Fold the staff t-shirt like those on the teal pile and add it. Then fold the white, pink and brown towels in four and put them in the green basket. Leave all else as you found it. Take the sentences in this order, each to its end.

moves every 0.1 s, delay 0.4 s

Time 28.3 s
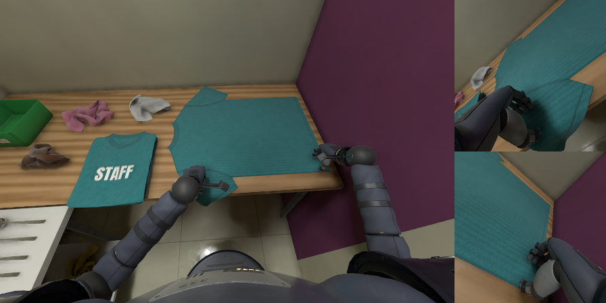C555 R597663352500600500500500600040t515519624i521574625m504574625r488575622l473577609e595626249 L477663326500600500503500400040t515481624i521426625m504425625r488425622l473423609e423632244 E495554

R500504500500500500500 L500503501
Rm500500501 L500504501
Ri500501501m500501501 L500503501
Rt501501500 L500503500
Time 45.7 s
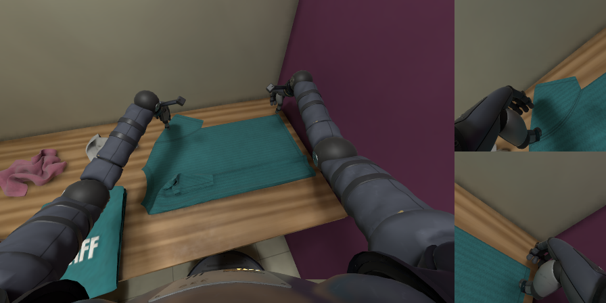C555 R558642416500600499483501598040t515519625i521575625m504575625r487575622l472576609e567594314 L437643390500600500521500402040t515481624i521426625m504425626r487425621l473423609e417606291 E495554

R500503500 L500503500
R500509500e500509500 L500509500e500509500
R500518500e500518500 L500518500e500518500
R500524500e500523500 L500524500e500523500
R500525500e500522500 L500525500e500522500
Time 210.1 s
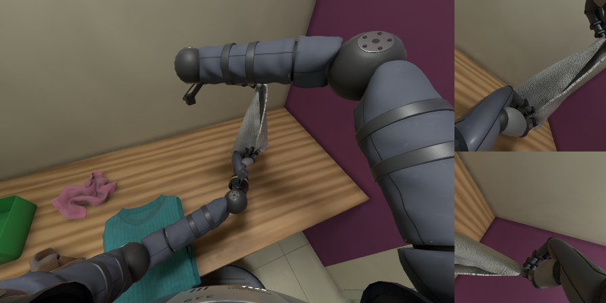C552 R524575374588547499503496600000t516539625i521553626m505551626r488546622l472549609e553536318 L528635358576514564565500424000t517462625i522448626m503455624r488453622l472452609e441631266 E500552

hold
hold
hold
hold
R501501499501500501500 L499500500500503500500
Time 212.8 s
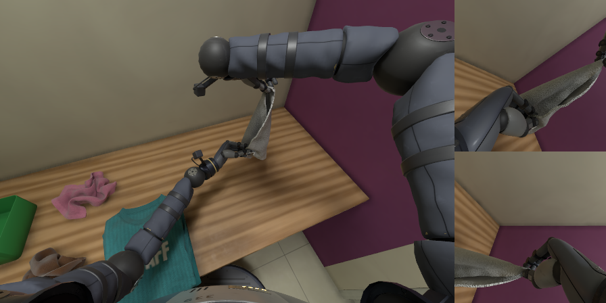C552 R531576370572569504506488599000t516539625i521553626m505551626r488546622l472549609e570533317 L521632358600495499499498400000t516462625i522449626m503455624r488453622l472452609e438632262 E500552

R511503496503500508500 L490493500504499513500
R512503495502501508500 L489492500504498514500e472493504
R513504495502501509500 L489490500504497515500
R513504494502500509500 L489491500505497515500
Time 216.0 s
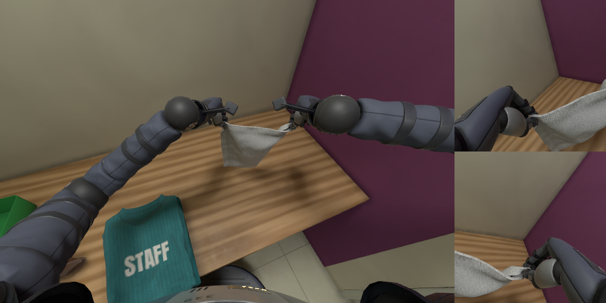C552 R553597355494596528525475593000t515539624i521553626m505551626r488546622l472549609e624553286 L498602361528594520491523403000t517461624i522449626m503455624r488453622l472452609e418602300 E500552

hold
R499500500
hold
hold
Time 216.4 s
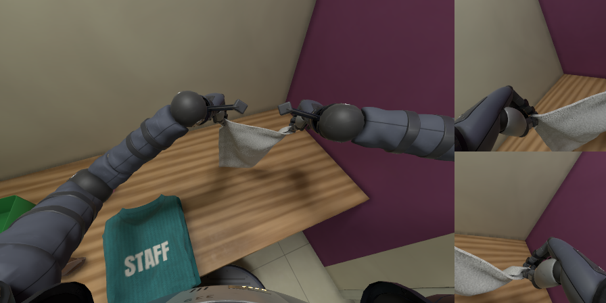C552 R553600354490595529526474593000t515539624i521553626m505551626r488546622l472549609e626554284 L498600362520595523491525404000t517461624i522449626m503455624r488453622l472452609e420599302 E500552

L500500499
hold
hold
hold
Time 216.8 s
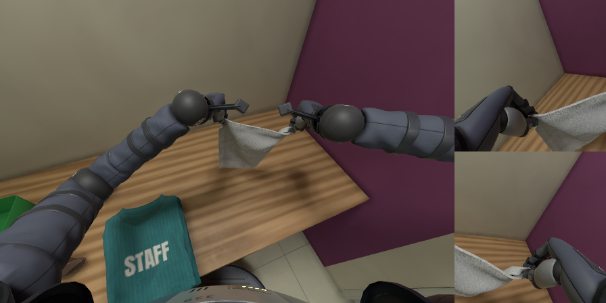C552 R553600354490595529526474593000t515539624i521553626m505551626r488546622l472549609e626554284 L498600362520595523491525404000t517461624i522449626m503455624r488453622l472452609e420599302 E500552

hold
hold
hold
hold
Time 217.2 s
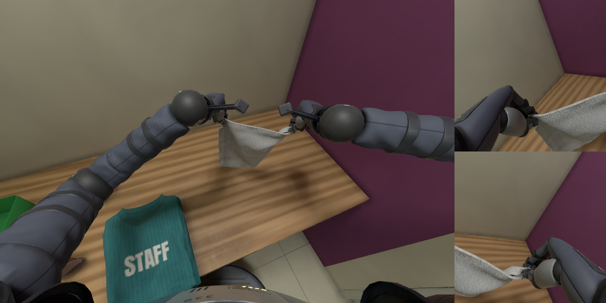C552 R553600354490595529526474593000t515539624i521553626m505551626r488546622l472549609e626554284 L498600362520595523491525404000t517461624i522449626m503455624r488453622l472452609e420599302 E500552

hold
hold
hold
hold
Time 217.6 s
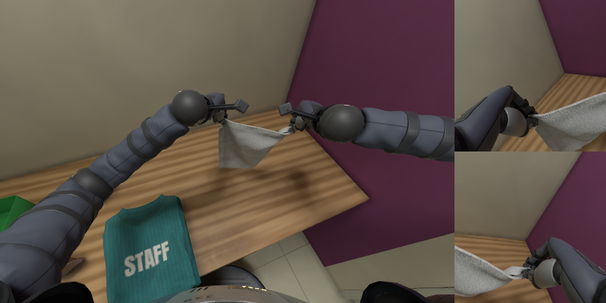C552 R553600354490595529526474593000t515539624i521553626m505551626r488546622l472549609e626554284 L498600362520595523491525404000t517461624i522449626m503455624r488453622l472452609e420599302 E500552

hold
hold
R502501506 L502501506
R504501512500500501500 L504501513501500500500
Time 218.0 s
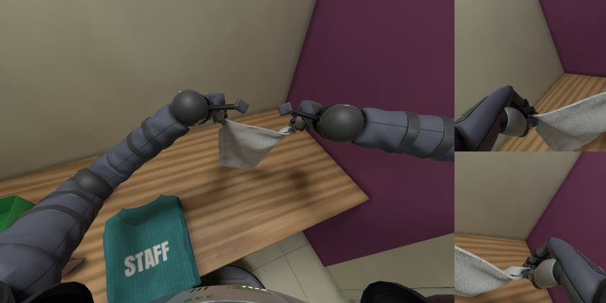C552 R553600354490595529526474593000t515539624i521553626m505551626r488546622l472549609e626554284 L498600362520595523491525404000t517461624i522449626m503455624r488453622l472452609e420599302 E500552

R505502515 L505502517
R506502516 L506503517
R506503518501500501500 L505503518500500501500e506493506
R505503519 L505503519
R506505519 L506505520501500501500
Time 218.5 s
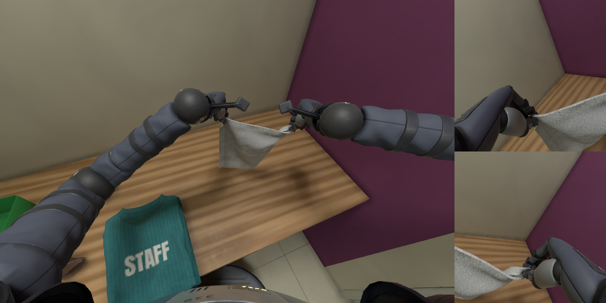C552 R554600357490595529526474593000t515539624i521553626m505551626r488546622l472549609e626554284 L499600364520595523491525404000t517461624i522449626m503455624r488453622l472452609e421599303 E500552

R506506520500500501500 L506507521
R506507521 L506507523
R506507522501500501500e496499506 L506508523501500501500
R505508522501500502500 L505510522
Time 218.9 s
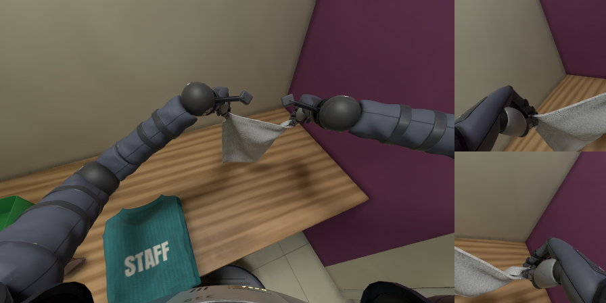C552 R557601365488595530526474593000t515539624i521553626m505551626r488546622l472549609e625555285 L501601373519595523491525404000t517461624i522449626m503455624r488453622l472452609e425597306 E500552

R505510522 L504511523
R504513523 L503515525
R504517525 L504520527
R504521527 L503525527e513496504
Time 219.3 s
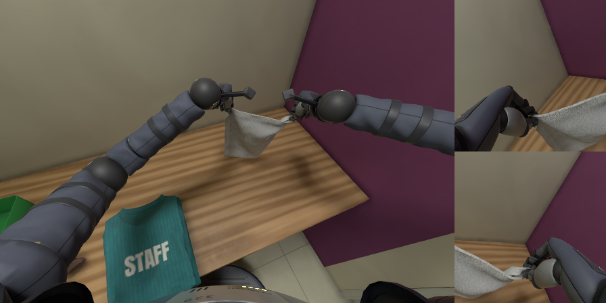C552 R559604373487595530526475593000t515539624i521553626m505551626r488546622l472549609e623556287 L504604382518595524490526404000t517461624i522449626m503455624r488453622l472452609e428595307 E500552

R504526526 L503527525
R503528521 L502529518
R501528514 L501528510501500500500
R500526505501501500500 L500526500503500500500
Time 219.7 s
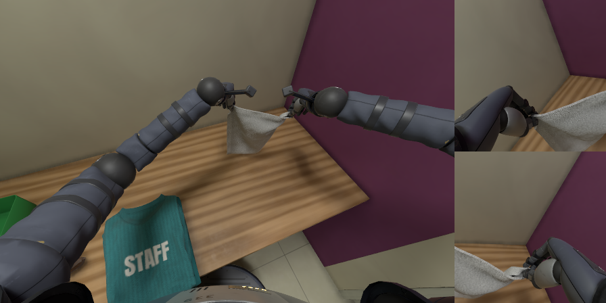C552 R561610385486594530527475593000t515539624i521553626m505551626r488546622l472549609e619559293 L506611394517596524490526404000t517461624i522449626m503455624r488453622l472452609e435594310 E500552

R499525496502501500500e497511501 L499525491504500500500
R498525488503501500500 L497525484504499499500
R497524482 L497524480504499499500
R497524477502500499500 L497524476505499499500
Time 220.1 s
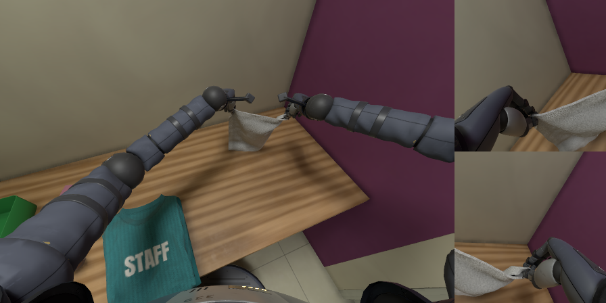C552 R562622393486594530527475593000t515539624i521553626m505551626r488546622l472549609e614565296 L506624401517595525490527404000t517461624i522449626m503455624r488453622l472452609e438597308 E500552

R497525474502500499500 L497524473505500500500
R496525471502501500500 L496525471504500500500
R496525469502501500500 L496524470504499499500e486519477
R496525469502500499500 L495524470504499499500e487518476
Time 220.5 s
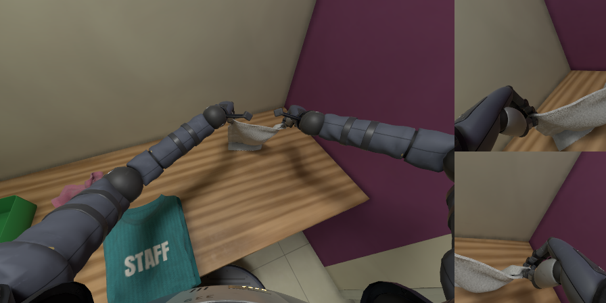C552 R561631389486594532528472592000t515539624i521553626m505551626r488546622l472549609e615569295 L506633395518594530491532406000t517461624i522449626m503455624r488453622l472452609e436604303 E500552

R496525470502500499500 L496523471504500500500
R496524472502501500500 L496523473504500500500
R497524474502501500500e501513492 L497523476504499499500
R497523477502500500500e499512494 L497523478504499499500
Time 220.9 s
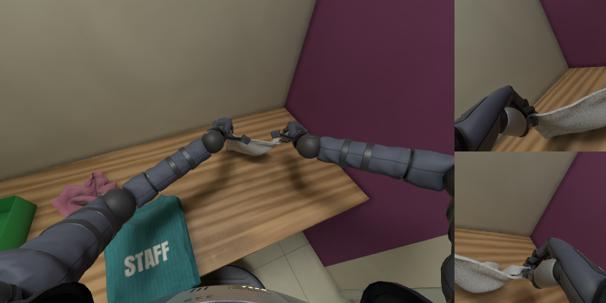C552 R560643375488593536528469591000t515539624i521553626m505551626r488546622l472549609e618577288 L504644382518591537492539408000t517461624i522449626m503455624r488453622l472452609e428615291 E500552

R496523478502500499500e498513494 L497523479504499499500
R496523478502501499500e497515493 L497522479504499500500
R497523478502501500500e497515493 L497522479504500500500
R497522479502500500500e497514493 L498521480505500499500
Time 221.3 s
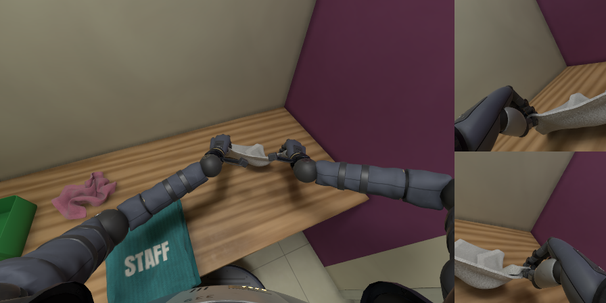C552 R558653364489591539529466589000t515539624i521553626m505551626r488546622l472549609e619583284 L502654371519589543494544411000t517461624i522449626m503455624r488453622l472452609e426622280 E500552

R497521480502500499500e497513494 L497520480504499499500
R497519480502500499500e496513494 L497518481504499499500
R497518480502501500500e497512493 L497517481504499500500
R497516481502501500500e497511494 L497517481504500500500
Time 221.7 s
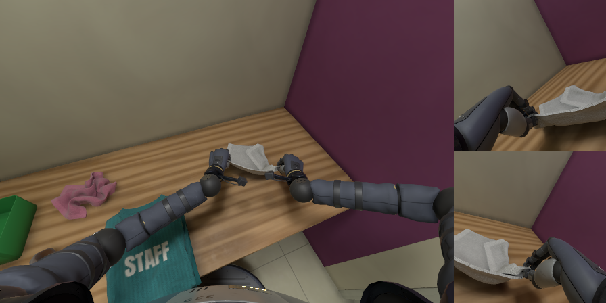C552 R557663354490590542529463588000t515539624i521553626m505551626r488546622l472549609e618590281 L501663362519586548494550413000t517461624i522448626m503455624r488453622l472452609e425627269 E500552

R497515481502500499500 L498516481503500499500
R498513482502500499500 L497514482503499499500
R498512483502500500500 L498512483503499500500
R498511484502501500500 L498511484502500500500
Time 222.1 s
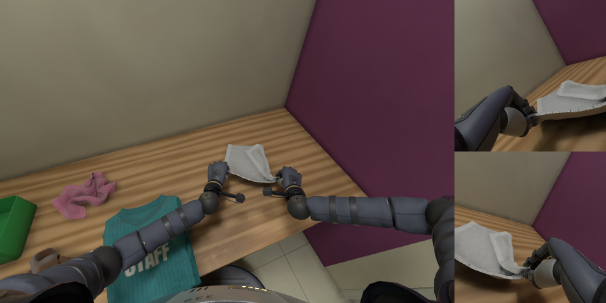C552 R556671346490589544529460587000t515539624i521553626m505552626r488546622l472549609e616595279 L500670354519582553496555417000t517461624i522448626m503455624r488453622l472452609e425631261 E500552

R498511484502501500500 L498511484502500500500
R498509485 L497510484
R497508486501500499500 L498509485502500500500e496500492
R497507487502500499500 L498507487
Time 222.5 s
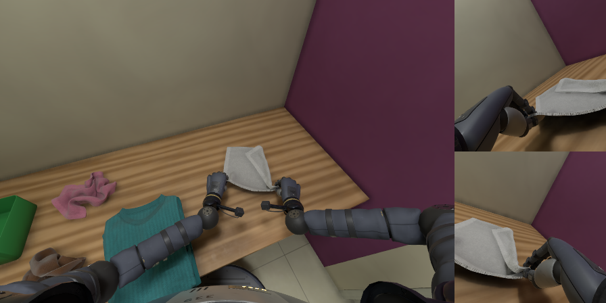C552 R555676339491588547529457586000t515539624i521553626m505552626r488546622l472549609e615599276 L499676347519580557497559419000t517461624i522448626m503455624r488453622l472452609e424632254 E500552

R498506489 L499506489501500499500
R500504493 L500504493
hold
R500501500
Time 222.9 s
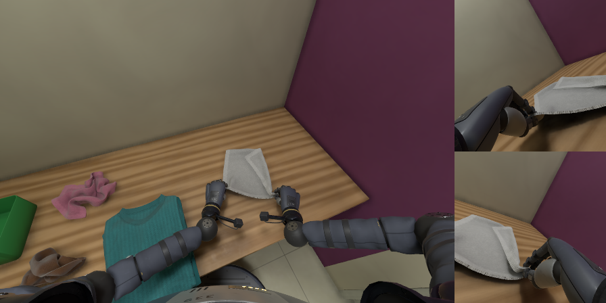C552 R554679332492587549529455584000t515539624i521553626m505552626r488546622l472549609e613603273 L498680340519578559497561421000t517461624i522448626m503455624r488453622l472452609e423633250 E500552

hold
hold
hold
Rt505539478r500501500
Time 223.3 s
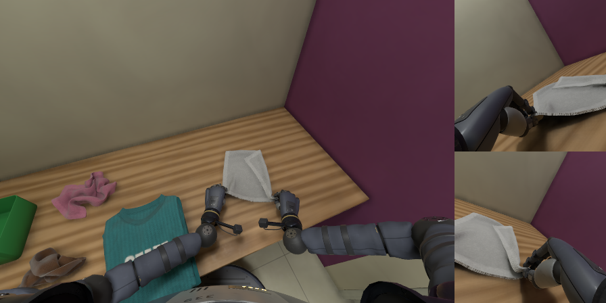C552 R553681330492586550529454584000t515539624i521553626m505552626r488546622l472549609e613604273 L498681338520578559497561421000t517461624i522448626m503455624r488453622l472452609e423633249 E500552

Rt503528487i499484493m500495496r499507500l498506501
Rt501503497i500503498m499510499r499515501l498515501
Rt499484500i499516499m499514499r499523500l499523500
Rt498480501i497520500m500518500r500518500l501519499
Rt499480501i497517499m500514500r501511499l502511499
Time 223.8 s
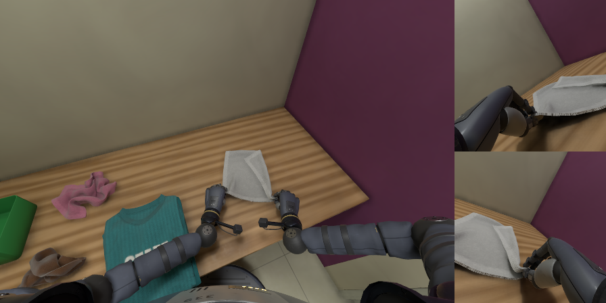C552 R553681330492586550529454584000t516539624i522553627m505552626r488548622l472550609e613604273 L498681338520578559497561421000t517461624i522448626m503455624r488453622l472452609e423633249 E500552

Rt500492500i499506499m500507500r501505499l502505499
Rt500499500l501502500
Ri501498500r500501500
hold
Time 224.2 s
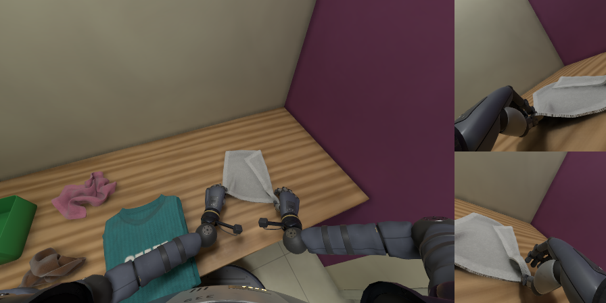C552 R553681330492586550529454584033t515523625i521572626m504570626r487570622l472572609e613604273 L498681338520578559497561421000t517461624i522448626m503455624r488453622l472452609e423633249 E500552

hold
hold
hold
hold
hold
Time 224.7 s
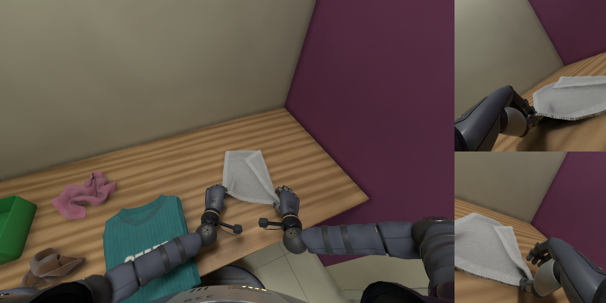C552 R553681330492586550529454584035t515522625i521572625m504572625r487572622l473574609e613604273 L498681338520578559497561421000t517461624i522448626m503455624r488453622l472452609e423633249 E500552

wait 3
R505492497e506492501
R510483495
R513479497498499499500
R514479500496498498500
R515479506492498497500
R514480510489497495500
R511482514488496495500
R510484516488496495500
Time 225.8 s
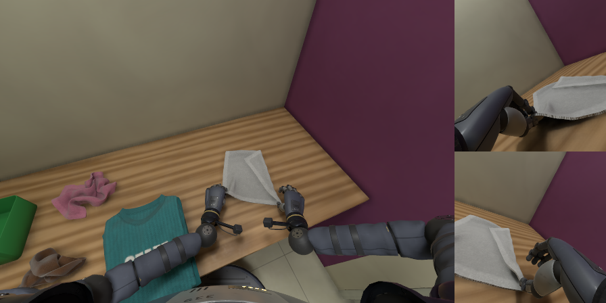C552 R558674329493587548528456585035t515522625i521572625m504572625r487572622l473574609e620596271 L498681338520578559497561421000t517461624i522448626m503455624r488453622l472452609e423633249 E500552

R508488519489496495500e505478511
R506491521490496495500
R503495521491497496500
R501497518493498498500
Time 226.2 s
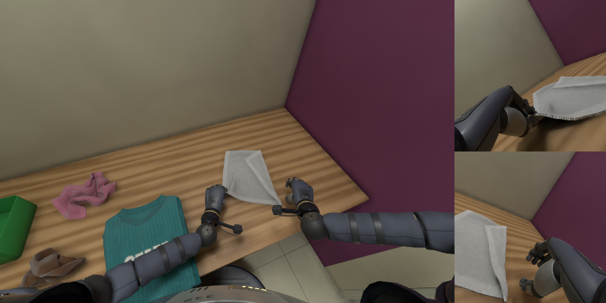C552 R563666333497594534521468592035t515522625i521572625m504572625r487572622l473574609e625585272 L498681338520578559497561421000t517461624i522448626m503455624r488453622l472452609e423633249 E500552

R500499511496499499500
hold
hold
hold
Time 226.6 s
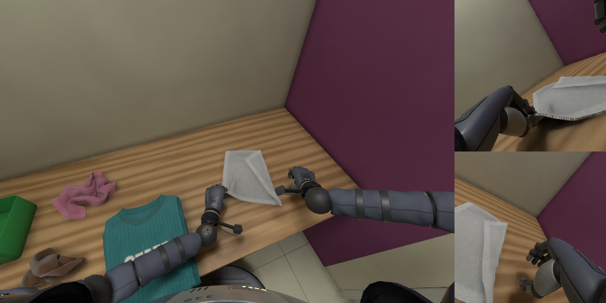C552 R566662341502598520515480597035t515522625i521572625m504572625r487572622l473574609e625580277 L498681338520578559497561421000t517461624i522448626m503455624r488453622l472452609e423633249 E500552

hold
hold
R498501499t500502500i500501501r500497500l500496500
R496502498t501512497i500496499m500497499
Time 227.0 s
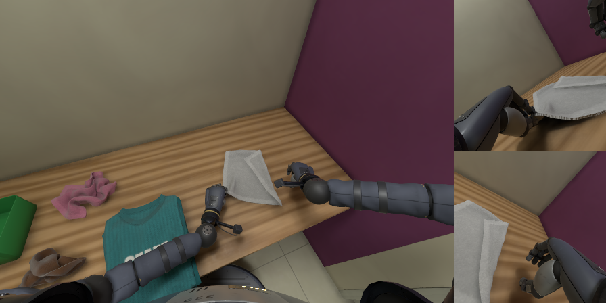C552 R566662343502598517514482597035t515522625i521572625m504572625r487572622l473574609e625579278 L498681338520578559497561421000t517461624i522448626m503455624r488453622l472452609e423633249 E500552

R495502497499500500500t500503500i500498500m500497500r500497500l500497500
R494502497t501508498i500495499m500497499
R493502498499499501500t502518495i499490498m500495499
R493503498t500501500i500499500m500499500
R494504497499500501500t500507499i500497500m500497500
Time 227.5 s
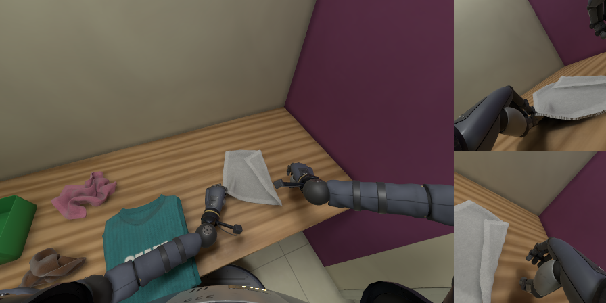C552 R565662342502598517514483597027t515528623i521570625m504571625r487570622l473571609e624580279 L498681338520578559497561421000t517461624i522448626m503455624r488453622l472452609e423633249 E500552

R493504496t498486504i500505502m500501501
R492504496499500501500t499490502i500503501
R491504496
R491505497499500501500m500501500
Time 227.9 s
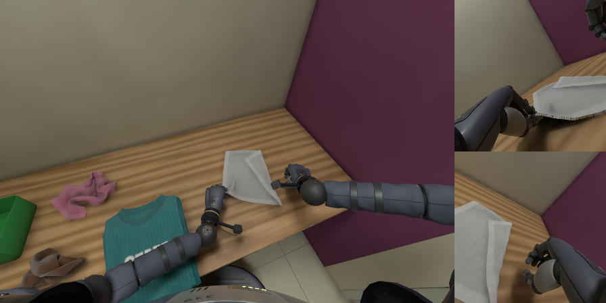C552 R562663341501599516514484598014t516537622i521564624m504567624r487569622l473571609e623581279 L498681338520578559497561421000t517461624i522448626m503455624r488453622l472452609e423633249 E500552

R490506497e495503506
R490506496499500501500
R490506496499500501500
R490507496499500501500
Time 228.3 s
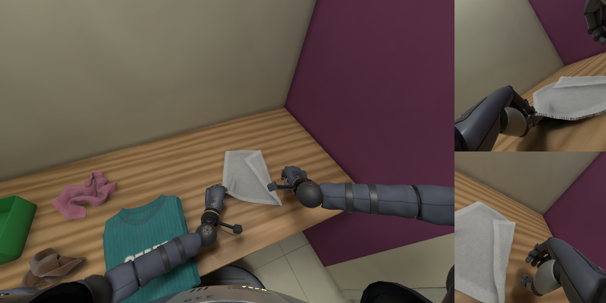C552 R559665339500599515514486598027t515526624i521568625m504568625r487569622l473571609e621583281 L498681338520578559497561421000t517461624i522448626m503455624r488453622l472452609e423633249 E500552

R490507495499500501500
R490508495499500501500
R490508495499500502500
R489508496498500502500
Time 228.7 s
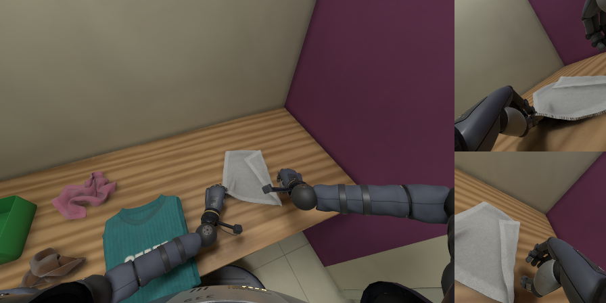C552 R554668338498599513514487598027t515526624i521568625m504568625r487569622l473571609e619585283 L498681338520578559497561421000t517461624i522448626m503455624r488453622l472452609e423633249 E500552

R489509496
R488509495499499501500
R488510495
R488511495e489508506
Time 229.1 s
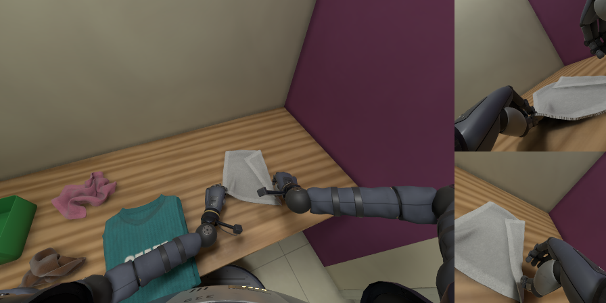C552 R550670336496599512514489598027t515526624i521568625m504568625r487569622l473571609e617588283 L498681338520578559497561421000t517461624i522448626m503455624r488453622l472452609e423633249 E500552

R486512494
R486512494
R487513494
R489512495
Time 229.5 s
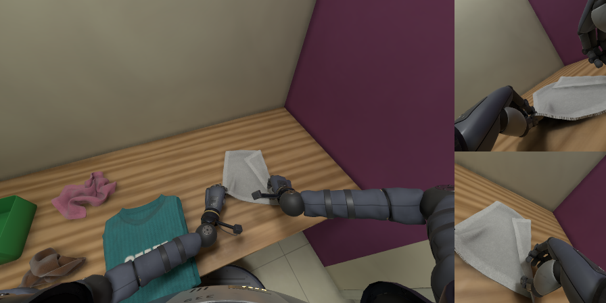C552 R545675334495599510514491599027t515526624i521568625m504568625r487569622l473571609e613592286 L498681338520578559497561421000t517461624i522448626m503455624r488453622l472452609e423633249 E500552

R493512496
R498510498
R504509498
R510506498
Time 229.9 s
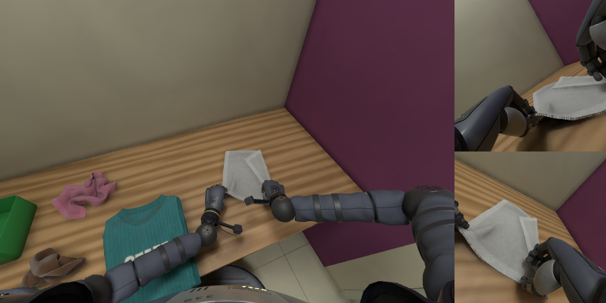C552 R539680331495599510514491599027t515526624i521568625m504568625r487569622l473571609e608597287 L498681338520578559497561421000t517461624i522448626m503455624r488453622l472452609e423633249 E500552

R515504498
R515502498e509493497
R513501498
R512501499
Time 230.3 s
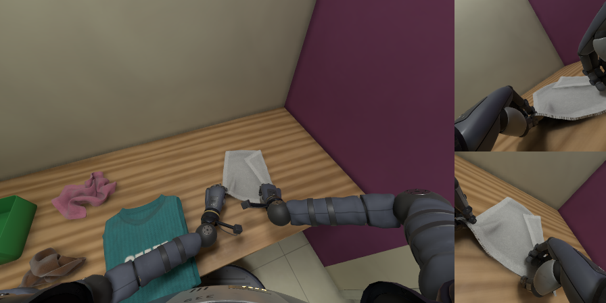C552 R538684330495599510514491599027t515526624i521568625m504568625r487569622l473571609e607599286 L498681338520578559497561421000t517461624i522448626m503455624r488453622l472452609e423633249 E500552

R512501499
R512500499
R511500498
R511501498
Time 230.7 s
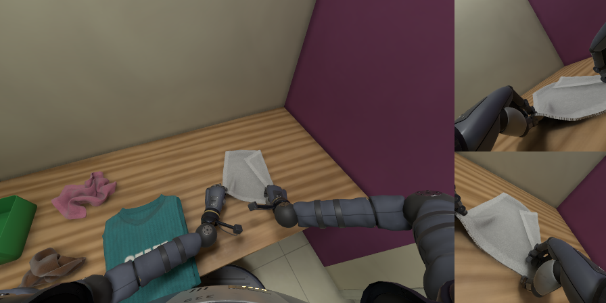C552 R545684329495599510514491599027t515526624i521568625m504568625r487569622l473571609e611596284 L498681338520578559497561421000t517461624i522448626m503455624r488453622l472452609e423633249 E500552

R510501499
R509501499
R508500499
R507500499
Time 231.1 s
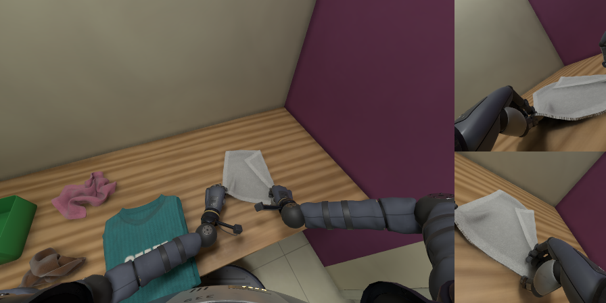C552 R550685329495599510514491599027t515526624i521568625m504568625r487569622l473571609e615594281 L498681338520578559497561421000t517461624i522448626m503455624r488453622l472452609e423633249 E500552

R506500500
R504501500
hold
hold
